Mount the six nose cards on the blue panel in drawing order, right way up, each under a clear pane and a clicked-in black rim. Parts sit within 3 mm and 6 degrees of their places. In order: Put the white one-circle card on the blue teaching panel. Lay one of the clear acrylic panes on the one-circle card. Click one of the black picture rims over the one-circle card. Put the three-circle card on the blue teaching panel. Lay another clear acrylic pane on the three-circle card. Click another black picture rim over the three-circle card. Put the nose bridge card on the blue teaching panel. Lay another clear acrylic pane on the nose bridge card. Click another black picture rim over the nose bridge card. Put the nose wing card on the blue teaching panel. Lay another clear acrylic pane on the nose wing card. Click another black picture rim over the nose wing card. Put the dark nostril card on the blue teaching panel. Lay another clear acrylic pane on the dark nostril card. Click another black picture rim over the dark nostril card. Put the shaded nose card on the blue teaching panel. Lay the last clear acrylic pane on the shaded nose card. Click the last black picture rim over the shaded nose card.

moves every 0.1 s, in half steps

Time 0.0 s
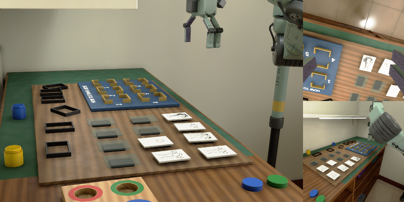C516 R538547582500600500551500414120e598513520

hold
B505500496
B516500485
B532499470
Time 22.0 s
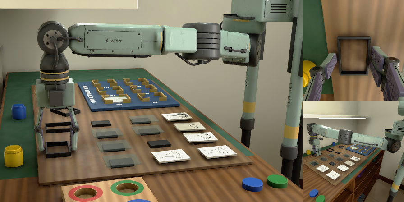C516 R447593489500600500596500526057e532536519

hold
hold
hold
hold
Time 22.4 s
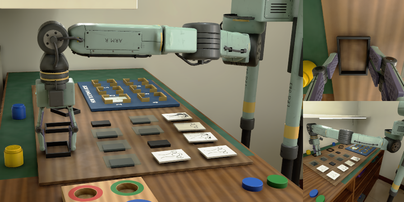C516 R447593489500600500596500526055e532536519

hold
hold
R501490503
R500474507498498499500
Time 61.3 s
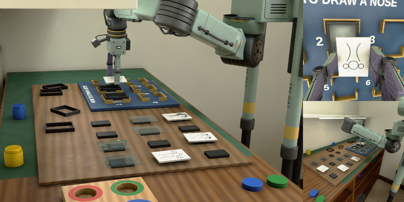C516 R469583626496599516472484595055e517521535

R448502595e420534569
R451506590503500502500e432522572
R462512571
R473514547
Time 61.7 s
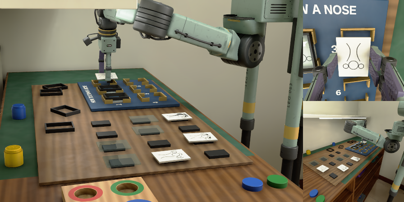C516 R460585643496598518473482595055e502526550

R486512522
R494504506502500501500
hold
hold
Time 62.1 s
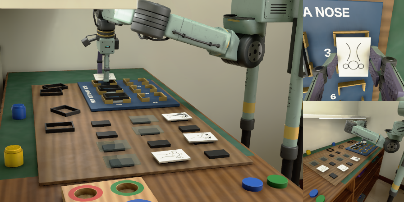C516 R458586645495598518473481594055e500526552

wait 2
R498506499
R498512499
R498518499
R498518499
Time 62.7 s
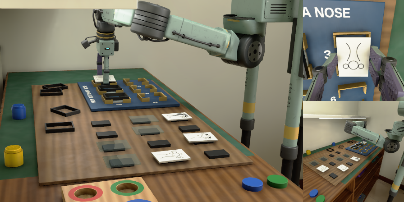C516 R458588645495598518473481594055e500527552

R498516499
R500512500
R500506500
R500502500
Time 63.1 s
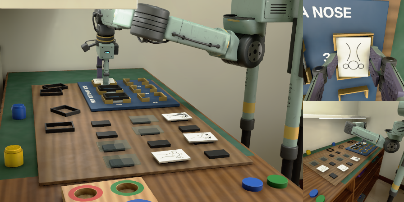C516 R458590645495598518473481594055e500529552

hold
hold
R500500500500500500515
hold
hold
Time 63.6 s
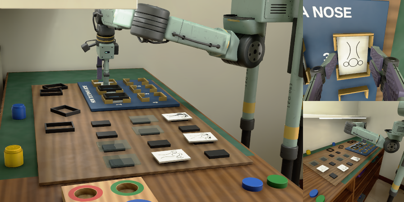C516 R458590645495598518473481594063e500529552

hold
hold
hold
R499490497
R501472496
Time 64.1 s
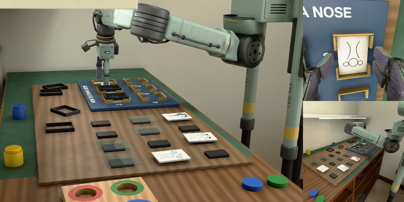C516 R458590644495598518473481594070e500528552

R504464476499500502500
R509470441497500501500
R511484411
R516496397497500498500
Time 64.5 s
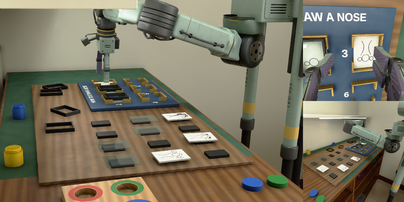C516 R459584633494598517473482595070e507525544

R516502393495500497500
R515504395494500498500
R515504392
R516504393496500499500
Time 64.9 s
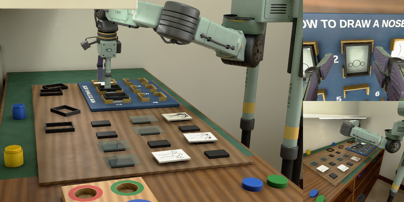C516 R463584611495599514473485595070e520526530

R516504390495500497500e566512448
R515504395495500497500e562516455
R514504394494500498500
R515504392
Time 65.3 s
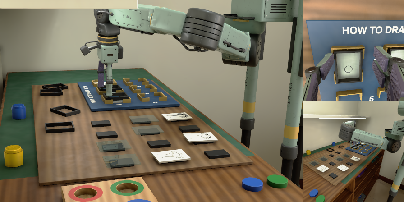C516 R466585588496599511473488595070e535529519

R516502393496500499500
R515504395495500497500
R515506395495500497500
R515506392494500498500
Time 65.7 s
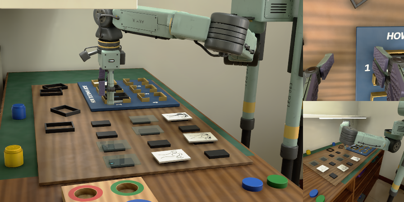C516 R470586565497600509473491596070e549531513

R515504392
R514504394496498499500
R515504392494498498500
R516504393494500498500
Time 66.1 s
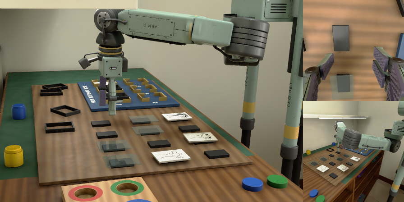C516 R473587542498600506472494596070e560533510

R515504395
R515504395496500499500
R515504392494500498500e525512495
R514504394494500498500
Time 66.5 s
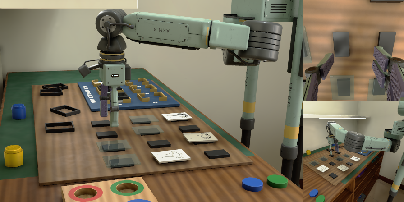C516 R476587520499600503472497596070e567534509

R515504395
R515504395496500499500
R513506412496500499500
R509506436
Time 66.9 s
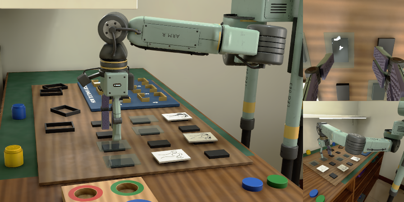C516 R480588499500600501472499596070e569536509

R505504460
hold
R499500497
hold
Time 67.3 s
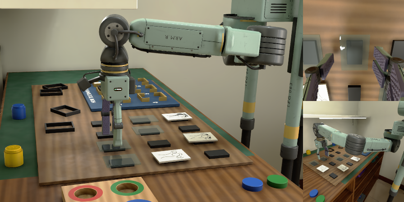C516 R481589494500600500472499596070e569536509

hold
R498510503
R497520505498500499500
R498524503
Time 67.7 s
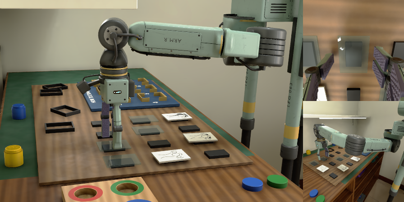C516 R480592494500600500472500596070e569537508

R499518502
R500510500
R500504500
hold
hold
